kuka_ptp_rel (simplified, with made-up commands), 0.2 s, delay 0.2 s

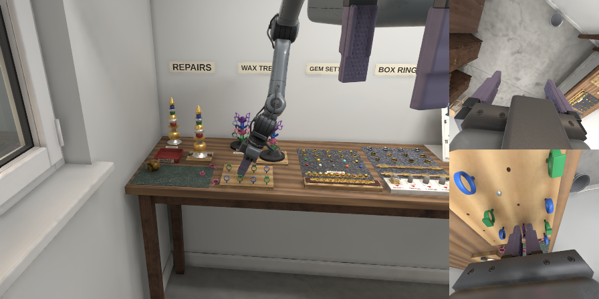R joints -24 56 -54 90 20 -30 82, 155 -417 28, 37 -14 -92, 35 94 0, 13. L joints 16 123 -14 133 -70 25 129, 292 448 562, 0 0 -100, 0 -100 0, 94. Torso joints 758. Base. Camera 514 715 628, -23 -89 -39, -97 25 -1

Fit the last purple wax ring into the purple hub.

R: PTP_REL {A1 -0.60, A2 1.11, A3 0.25, A4 1.68, A5 0.18, A6 -0.70, A7 0.17}
R: GRIP(7.7)
L: PTP_REL {A1 -0.03, A2 -0.03, A3 0.02, A4 0.03, A5 0.02, A6 -0.02, A7 0.05}
